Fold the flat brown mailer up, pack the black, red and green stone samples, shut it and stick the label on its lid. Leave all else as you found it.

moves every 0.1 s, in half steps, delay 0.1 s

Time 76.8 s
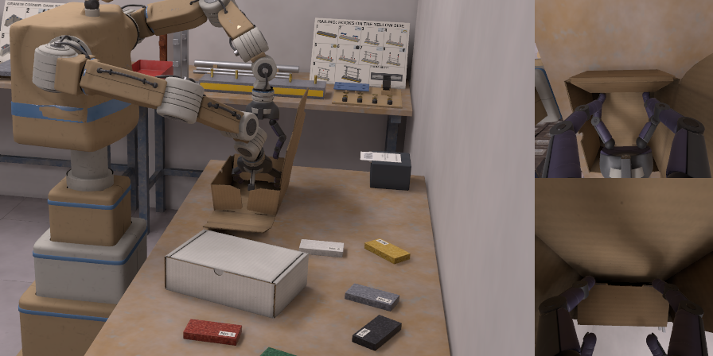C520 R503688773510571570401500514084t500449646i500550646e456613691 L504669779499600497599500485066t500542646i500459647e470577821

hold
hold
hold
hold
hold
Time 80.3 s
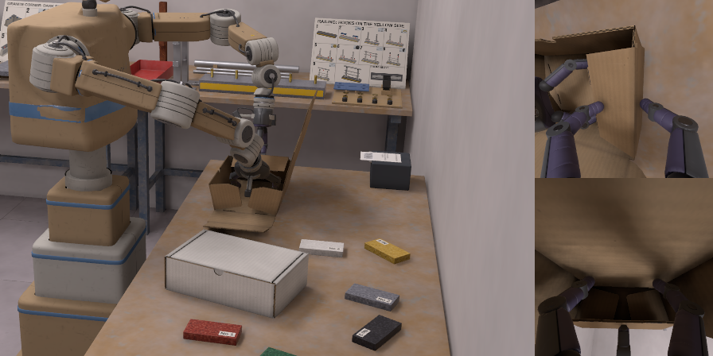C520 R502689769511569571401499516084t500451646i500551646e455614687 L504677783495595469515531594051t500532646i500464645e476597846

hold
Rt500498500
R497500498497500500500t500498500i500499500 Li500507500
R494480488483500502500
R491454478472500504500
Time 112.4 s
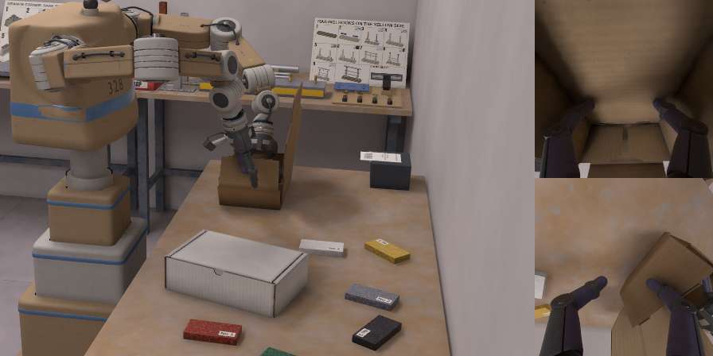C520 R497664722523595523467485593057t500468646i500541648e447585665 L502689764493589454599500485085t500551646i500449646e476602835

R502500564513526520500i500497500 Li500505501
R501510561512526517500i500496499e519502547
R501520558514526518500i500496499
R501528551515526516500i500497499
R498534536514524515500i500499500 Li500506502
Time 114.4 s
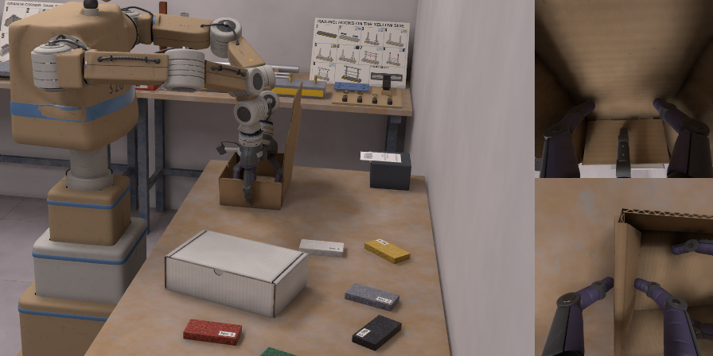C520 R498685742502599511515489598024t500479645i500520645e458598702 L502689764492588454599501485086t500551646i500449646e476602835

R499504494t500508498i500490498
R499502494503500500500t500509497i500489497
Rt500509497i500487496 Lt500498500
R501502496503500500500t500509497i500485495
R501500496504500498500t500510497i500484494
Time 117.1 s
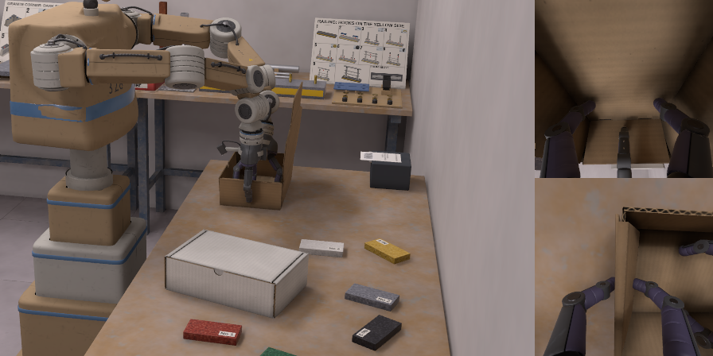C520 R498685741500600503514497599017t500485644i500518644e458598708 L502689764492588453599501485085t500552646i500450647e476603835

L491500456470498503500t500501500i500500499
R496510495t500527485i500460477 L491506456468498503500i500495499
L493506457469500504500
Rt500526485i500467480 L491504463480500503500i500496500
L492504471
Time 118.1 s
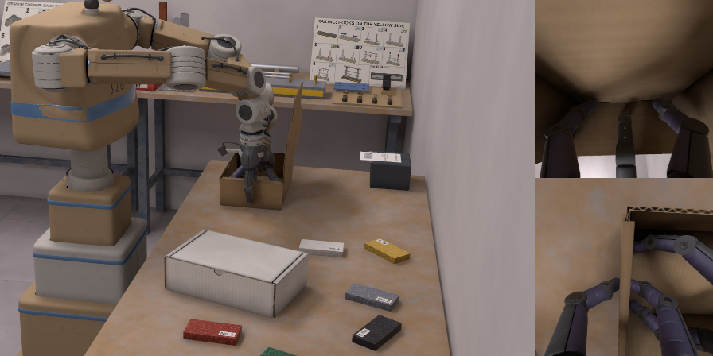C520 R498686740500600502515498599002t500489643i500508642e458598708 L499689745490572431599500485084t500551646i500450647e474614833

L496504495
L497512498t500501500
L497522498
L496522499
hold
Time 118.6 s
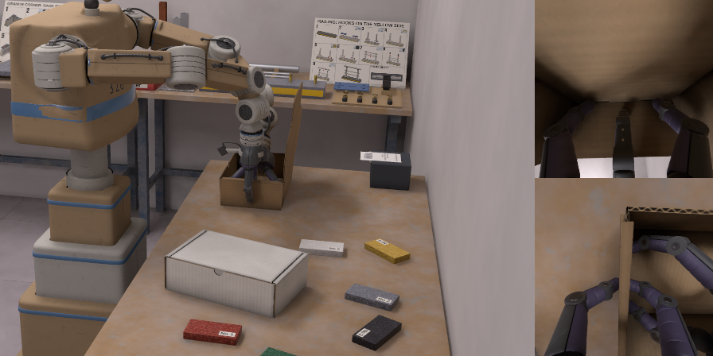C520 R498686740500600501515498599002t500489643i500508642e458598708 L499689744490571430599500485085t500550646i500448646e474615832

Li500501501
hold
Rt500520489i500474486 L496520499i500502501
R499504502t500507497i500490496 Lt500502500
R500502500t500499500i500501500 L498520499
R500500500t500497500i500503500 Lt500502501
R500498500t500496500i500505500
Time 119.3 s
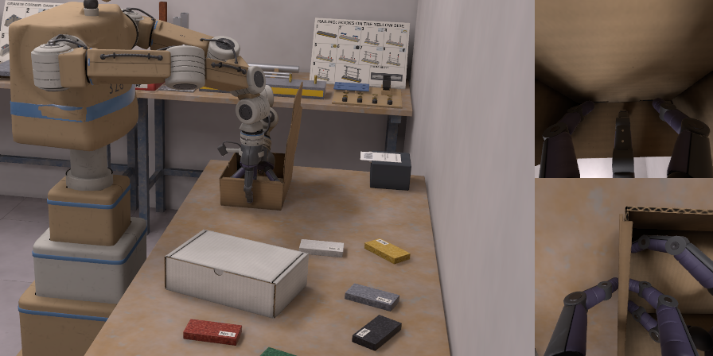C520 R498686740500600502515498599006t500487644i500509643e457598709 L499689744489571430599500485085t500550646i500448646e474615832

R498490499t500493501i500510502
R498480499500494500500t500489502i500512503 Li500504501
R498460496500474500500i500511503 Lt500504500
R497442498500454500500t500493501i500510502 Li500505502
R498434499500444500500t500489500i500514501 Lt500505500
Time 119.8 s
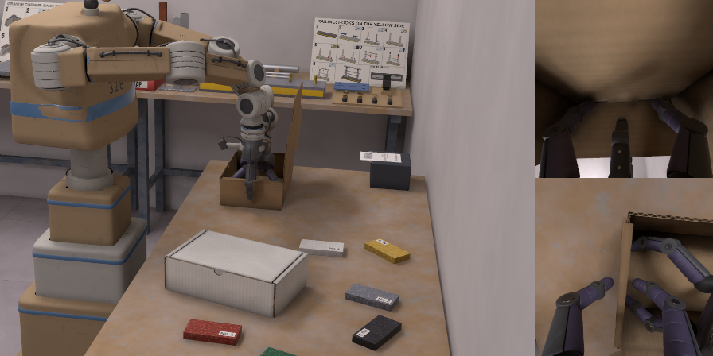C520 R498679740500600502501498600031t500475645i500523646e457591708 L499689744490571430599500486085t500549646i500447646e474615832

R498436499501440498500t500490501e489432502 Li500506502
R497458498501440498500 Lt500505500
R498482496501442498500 Lt500503500i500504501
R500494497501442498500t500499500 Lt500496500i500508500
R500496497501440498500 Lt500491500i500514500
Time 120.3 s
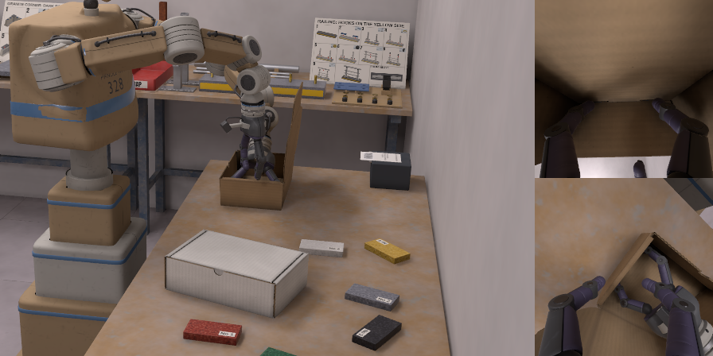C520 R498667740501600503448498586054t500464646i500535646e456581707 L499689744489571430599500485085t500550646i500448647e474615832

R500498497501442498500 Lt500489500i500518500
R498500499501442498500 Lt500491500i500517500
R498504499500440497500 Lt500494500i500514500
R497506498500442497500 Lt500496500i500511500
R497506498500442497500 Lt500497501i500509501
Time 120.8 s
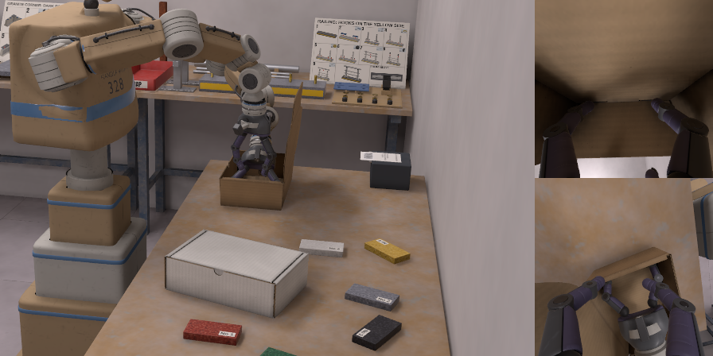C520 R499666740501600503410499545055t500464646i500535646e455578708 L499689744490571430599500485084t500549646i500448646e474615832

R498506499501444498500 Lt500498501i500507501
R500510497500466500500 Lt500499500i500506501
R500512497 Li500505501
Lt500501500i500504501
hold
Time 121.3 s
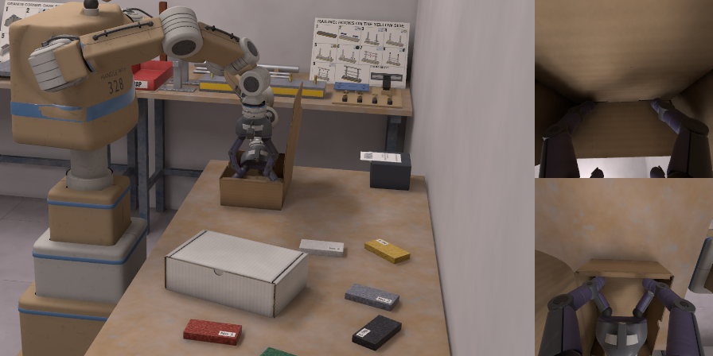C520 R499668740500600503401500514055t500464646i500535646e455578708 L499689744490571430599500485084t500549646i500448646e474615832

R497502498 Li500503501
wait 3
R498502496
R496504495
hold
hold
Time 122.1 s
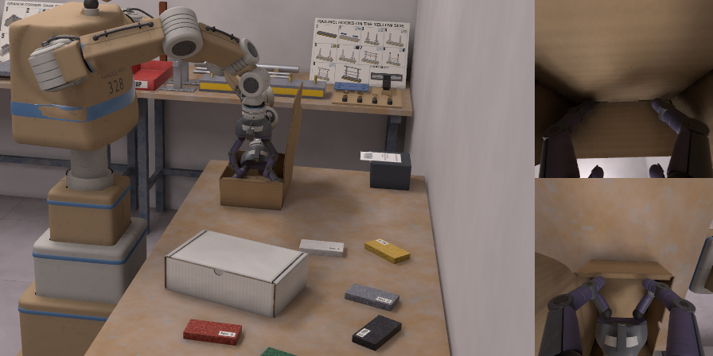C520 R498668740500600503401500514055t500464646i500535646e455578708 L499689744490571430599500485084t500549646i500448646e474615832

R498506496
R498512496
R498514499
R498512499
R497510498e501504498
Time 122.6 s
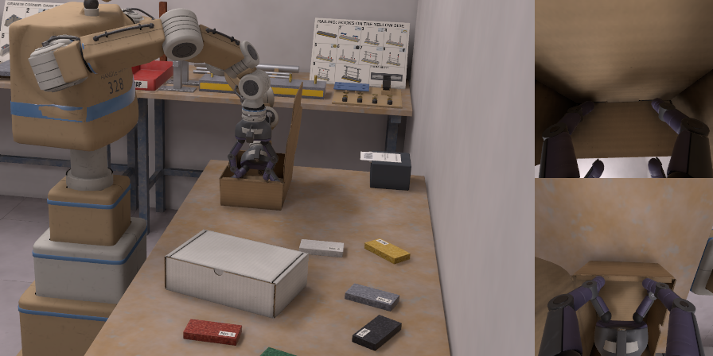C520 R499670740500600503401500514055t500464646i500535646e455579708 L499689744490571430599500485084t500549646i500448646e474615832

R497512498e502508497
Ri500501501 L495518496
R497512498 L495516494
L496516492
R497514498 L494514491
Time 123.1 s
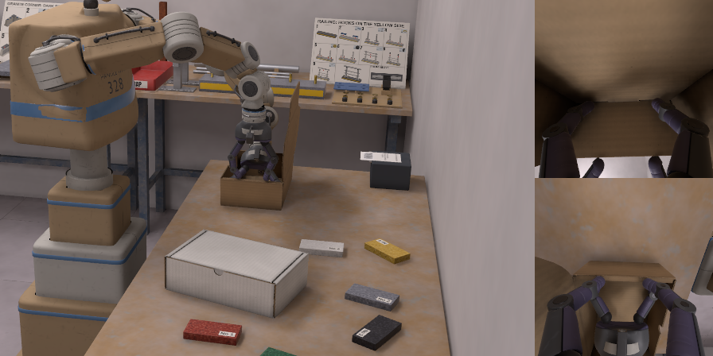C520 R499670740500600503401500514055t500464646i500535646e455581707 L499689744490571430599500485084t500549646i500448646e474615832

R497516498 L493514490
Ri500501502
R497520498 L494514491
R497522498 L495514494
L495514496
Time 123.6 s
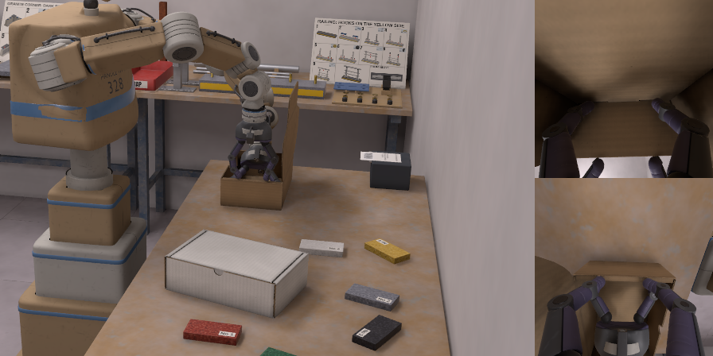C520 R499671740500600503401500514055t500464646i500536646e455581707 L499689744490571431599500485084t500549646i500448646e474615831

R495524496 L497514498
Ri500500502
L497514498
hold
hold
R496516499t500496501i500503503 L499492512
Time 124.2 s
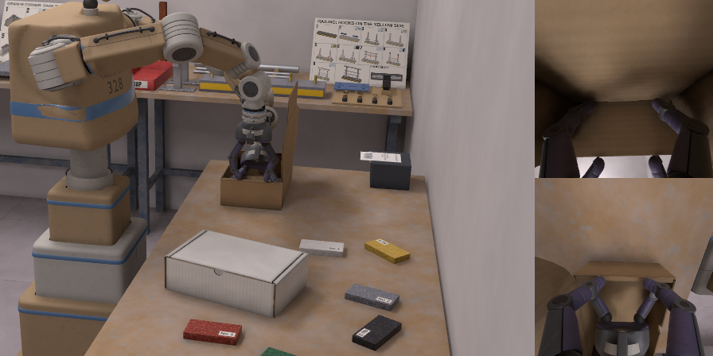C520 R499671740500600504401500514055t500464646i500536646e455581708 L499689744490571430599500485084t500549646i500449646e474615832

R496502499t500491500i500508502 L501470526503500500500t500496501i500507501
R496464499t500490500i500510502 L503442535507500498500t500484499i500523498
R494430495500502497500t500495500i500510501 L503424542512500497500t500477497i500532495e512416537
R490444477503514492500t500500501i500502499 L503420550517500498500t500501500i500501500e505406529
R484482458508526489500t500502500i500498498 L503426555518498499500t500507501
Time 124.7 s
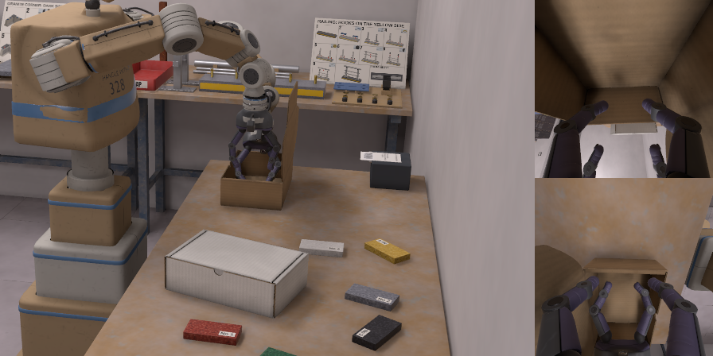C520 R498660738502600504402502519072t500456646i500545648e453574703 L501674754491577436599499486043t500533645i500474644e476600842

R485500446511532486500 L508440569519492505500t500510501i500484502
R488504446511532486500 L509456577520486510500
R489502449511532486500 L510464586520484510500t500501500i500497500
R486502449509532484500 L509468587520482510500t500494500i500507500
R486502449509532484500 L506476572516474512500t500488500i500512500
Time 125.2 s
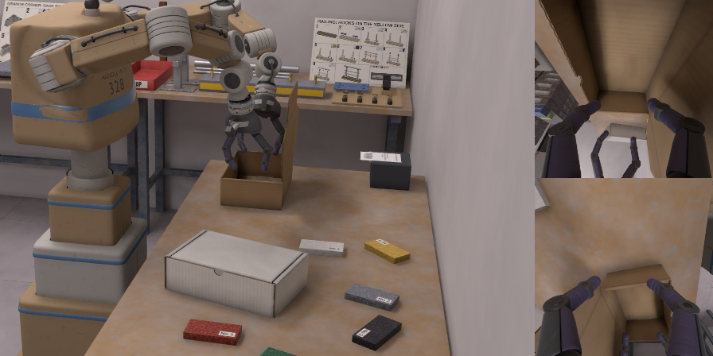C520 R496660724519598511413512548068t500457646i500542646e449573678 L504661775494586450600507500065t500541646i500459647e474586853

R486504449510532487500 L500484556509468514500t500488500i500512500
R486504449510532487500 L500488573508464513500t500488500i500512500
R487504450511532486500 L499488597506464512500t500496499i500506499
R489502452511532486500 L499486607506464512500t500485496i500522494
R490502447510532487500 L499486610506464512500t500496499i500505499e464480568
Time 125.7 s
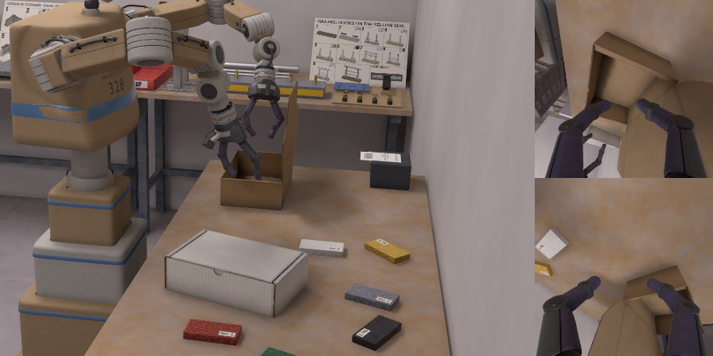C520 R494660711534593512431516571068t500457646i500542646e443575663 L505657795499589454594516529036t500527645i500474646e470584865

R494502435508532486500 L497488606508466513500t500485496i500521493e464478558
R497504418509532484500 L498488599506468512500t500504502i500493503e465484549
R501504406511532486500 L498494562504480508500
R504504402510532487500 L498500519
R505504401508532486500
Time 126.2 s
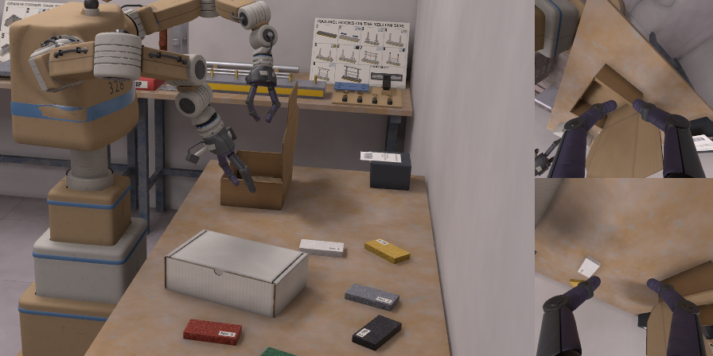C520 R494660688550586507461515591068t500457646i500542646e426582643 L505654818502591458582523553027t500523645i500479646e460581881

R505504401509532484500
R506504399509532484500
R505502404509532484500
R507502402511532486500
R507502402511532486500e447516480
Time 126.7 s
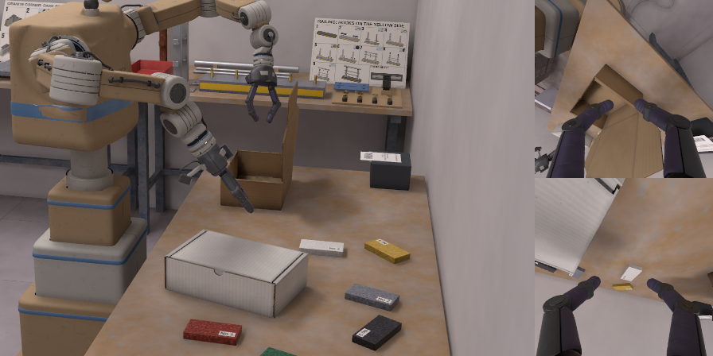C520 R496660660562578498492509599068t500457646i500542646e408591632 L505654817502591458582523553030t500524646i500477647e461581881

R505504404509532484500e454514485
R504502402508532486500e460510490
R499502402507526488500
R495502401504520491500
R487504402502510494500
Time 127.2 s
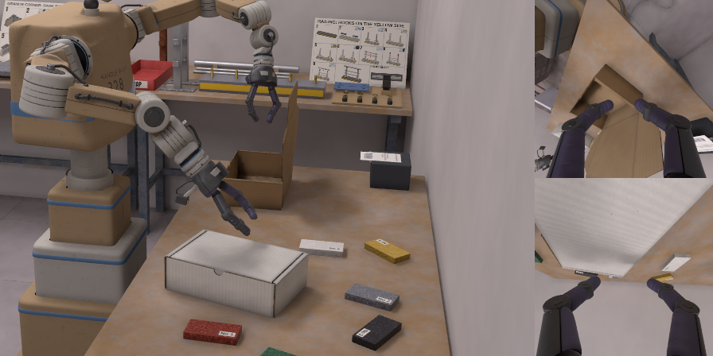C520 R497660632569571487518501598068t500457646i500542646e396595629 L505654817502591458582523553030t500524646i500477647e461581881

R479504401
R475504398
R477502402
R477502402
R476504399
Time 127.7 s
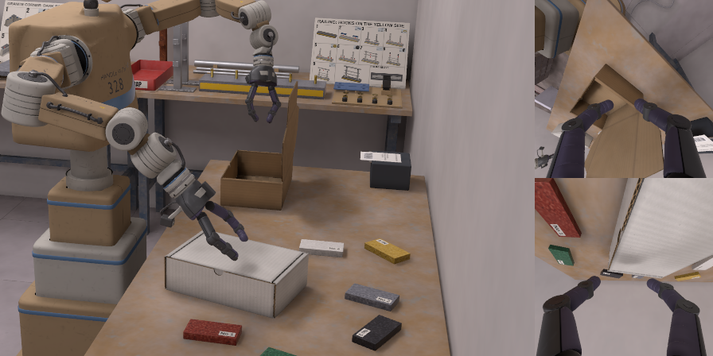C520 R491661604570571487519500598068t500457646i500542646e390598628 L505654817502591458582523553030t500524646i500477647e461581881

R475510403
R472518408
R468540420
R466556436
R477540465
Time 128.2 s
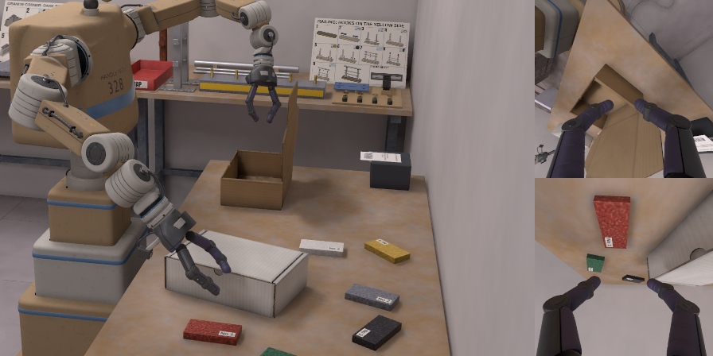C520 R484667582570571487519500598068t500457646i500542646e394600628 L505654817502591458582523553030t500524646i500477647e461581881

R490516490
hold
hold
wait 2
R500502503
R502500504
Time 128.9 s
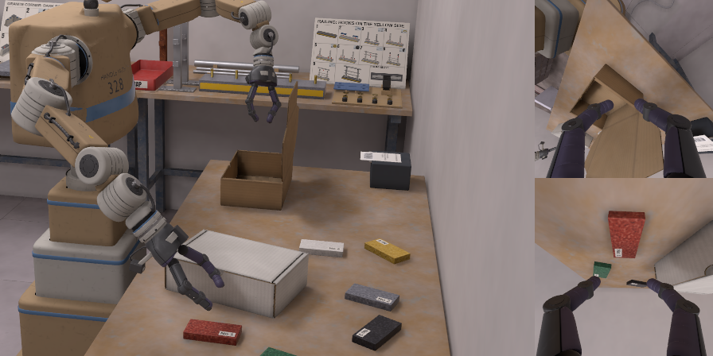C520 R482671579570571486519500598068t500457646i500542646e396602629 L505654817502591458582523553030t500524646i500477647e461581881

hold
hold
hold
R499528502
R500554500
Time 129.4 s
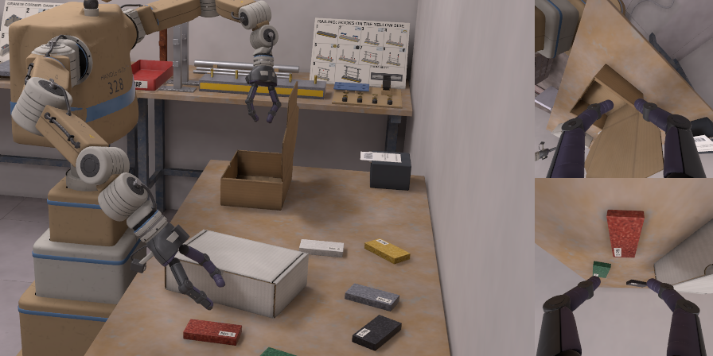C520 R483672580570571486519500598068t500457646i500542646e397603629 L505654817502591458582523553030t500524646i500477647e461581881

R500564500
R500562500t500505500i500495500
R500550503
R499536502t500505500i500495500
R499526502t500505500i500495500
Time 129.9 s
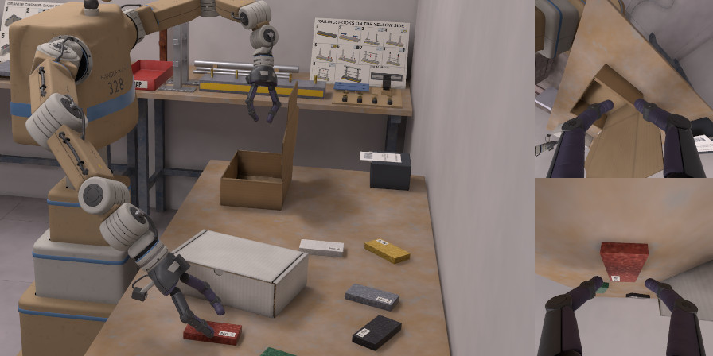C520 R483687580570571487519500598059t500462646i500538646e403612631 L505654817502591458582523553030t500524646i500477647e461581881

R497518500t500505500i500495500
R500512500t500505500i500495500
R500506500t500505500i500495500
Rt500501500i500495500
Rt500499500i500495500
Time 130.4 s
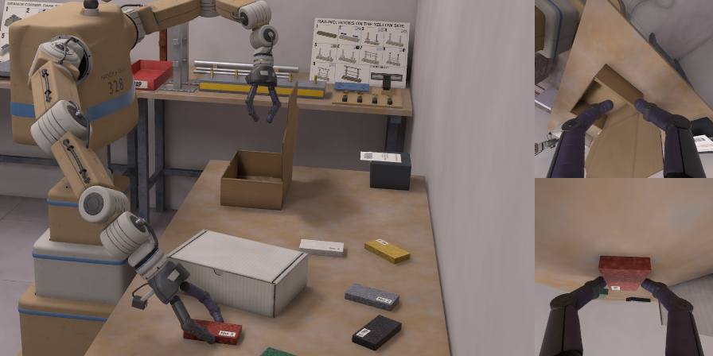C520 R483689580570571486519500598048t500467646i500532647e404614632 L505654817502591458582523553030t500524646i500477647e461581881

Rt500513497i500482496
Rt500528491i500464486
R498498499t500538484i500452475
R499492502t500536484i500452474
R499480502t500536484i500451473
R500466500i500450473
R500448500
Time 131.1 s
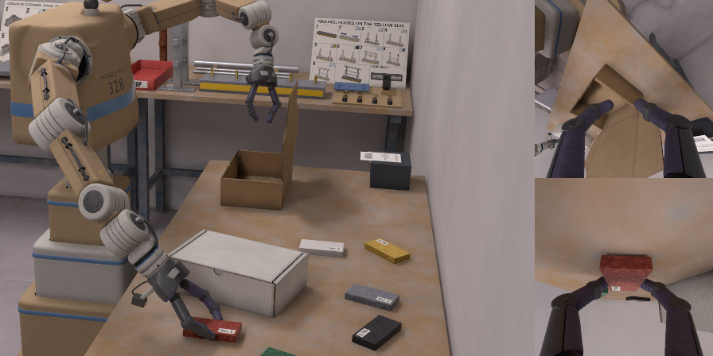C520 R483686580570571486519500598043t500471645i500530646e402610631 L505654817502591458582523553030t500524646i500477647e461581881

R499436502
R498432503
R499432502
R499424502
R499420502
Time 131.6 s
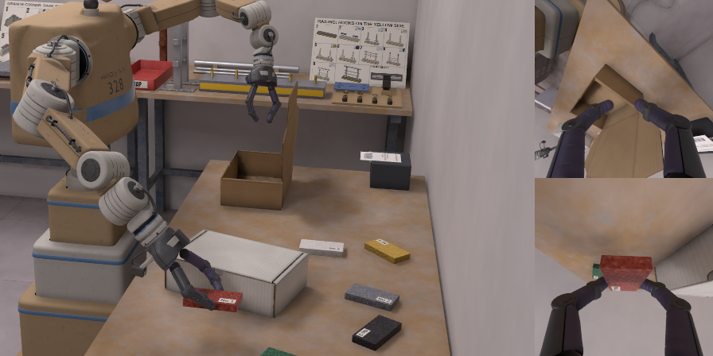C520 R483669580570571486519500598043t500471645i500530646e395601628 L505654817502591458582523553030t500524646i500477647e461581881

R498446503
R499482502
hold
hold
R512500544500496500500
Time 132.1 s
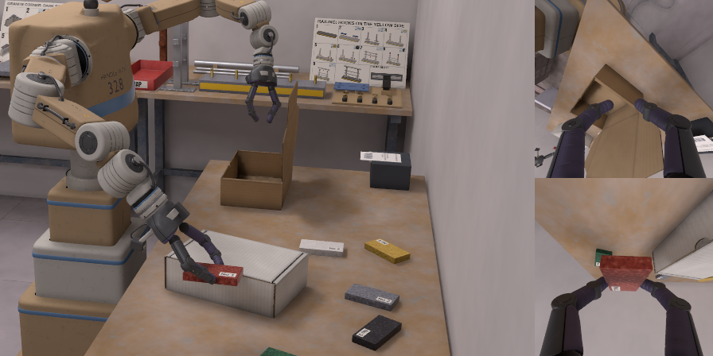C520 R483659579570571486519500598043t500471645i500530646e394598628 L505654817502591458582523553030t500524646i500477647e461581881

R524500588500492500500
R527498606500490500500
R527498606500490500500
R528498602500490500500
R528502602500490500500
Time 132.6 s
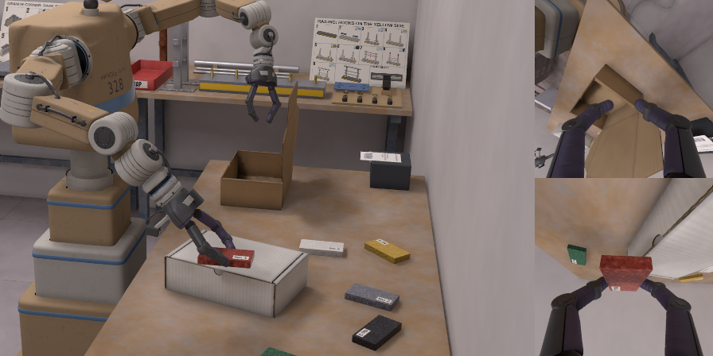C520 R490659603570571491512500599043t500471645i500530646e389599628 L505654817502591458582523553030t500524646i500477647e461581881

R527500603501490498500
R526500605501488498500
R520500603500484500500
R514500601500480500500
R503500602502472501500e517490500
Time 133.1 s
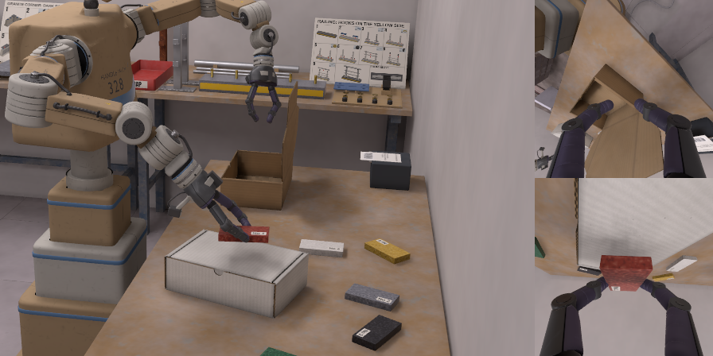C520 R497659630571571499501501600043t500471645i500530646e393598628 L505654817502591458582523553030t500524646i500477647e461581881

R493502602502466501500e510490500
R489502600500464500500e510494500
R489502600501462498500e514496501
R490500603501460498500e520492503
R488502599500462500500e528492503
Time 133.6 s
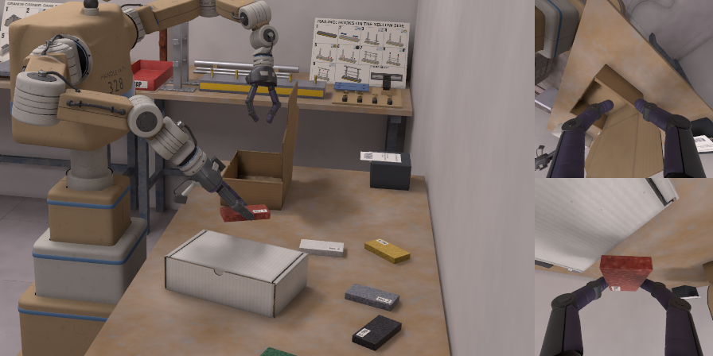C520 R495660659567571522469500595043t500471645i500530646e396597629 L505654817502591458582523553030t500524646i500477647e461581881

R488504602500462500500e535490507 Le501496496
R489504600500464500500
R491500601500462500500
R489502600502462501500
R489502600500462500500
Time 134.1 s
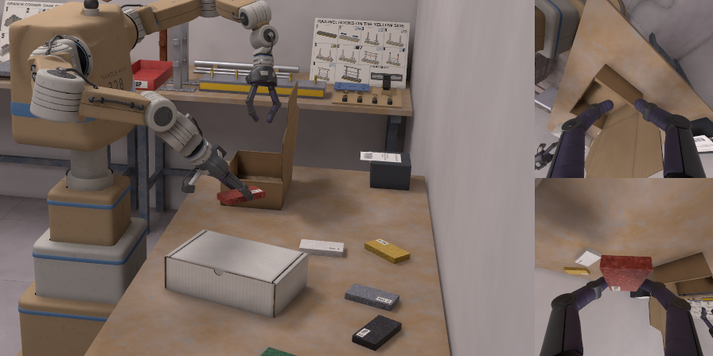C520 R492660687555571544438500578043t500471645i500530646e407596631 L505654817502591458582523553030t500524646i500477647e461581881

R491502598500464500500e559484522
R495502602500466500500e567484528
R504502601500472500500e572486537
R513502602500476500500e576492545
R518502602501478498500e576490555
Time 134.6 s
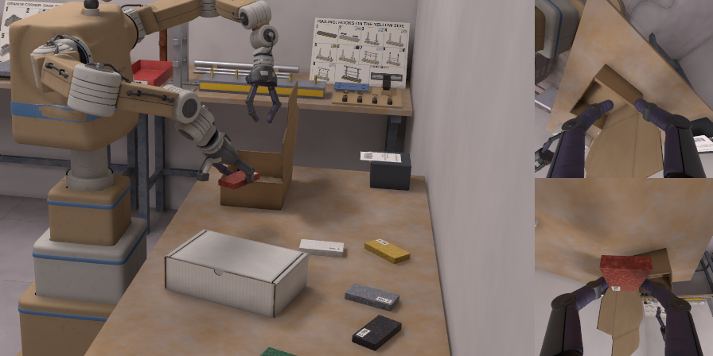C520 R492661715539571558417500556043t500471645i500530646e426595641 L505654817502591458582523553030t500524646i500477647e461581881

R520502603501480498500
R521500601500482500500
R521502601500482500500
R521500604501480498500
R521502601501480498500
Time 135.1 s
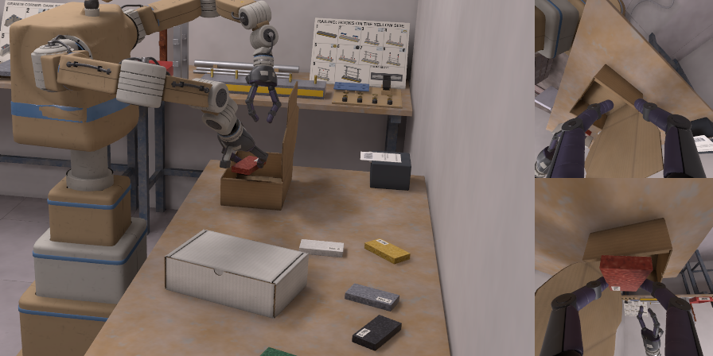C520 R498661743527571565408500539043t500471645i500530646e445595659 L505654818502591458582523553030t500524646i500477647e461581881

R521502601500480500500e553494593
R519500600500482500500e542490597
R519502600501482498500e537494601
R519514595501482498500
R519530585501484498500
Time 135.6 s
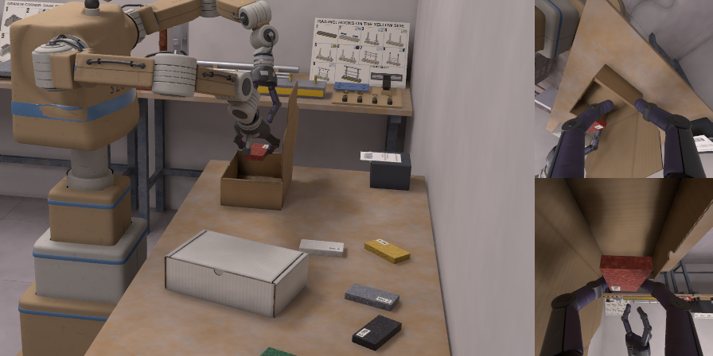C520 R503662772514571569402500520043t500471645i500530646e456597686 L505654818502591458582523553030t500524646i500477647e461581881

R510556553500490500500
R503578520
R500588500
R499584494500502497500
R498564496
